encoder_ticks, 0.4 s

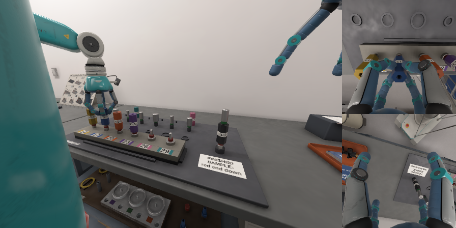R joints 105 19 -67 77 102 -98 -8, 416 45 1094, 0 0 -100, 0 100 0, 126, tips 0 -73 123, 72 0 123, 0 72 123, -72 0 123. L joints 98 136 -113 129 -85 76 -6, 205 541 959, 0 -1 -100, 97 -26 0, 19, tips 0 16 122, 16 0 121, 0 -16 121, -16 0 121. Torso joints 442. Base. Head 50 18. Camera 136 72 1080, 61 73 -30, 77 -64 0
3244,2265,1286,2927,3210,928,1952,126,0,-73,123,72,0,123,0,72,123,-72,0,123,3163,3591,767,3515,1080,2912,1980,19,0,16,122,16,0,121,0,-16,121,-16,0,121,442,0,0,2048,2617,2247

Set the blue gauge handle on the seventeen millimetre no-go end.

3244,2264,1286,2925,3210,928,1951,126,0,-73,123,72,0,123,0,72,123,-72,0,123,3155,3586,752,3515,1069,2890,1982,4,0,-3,110,-12,0,102,0,11,103,12,0,102,442,0,0,2048,2616,2247
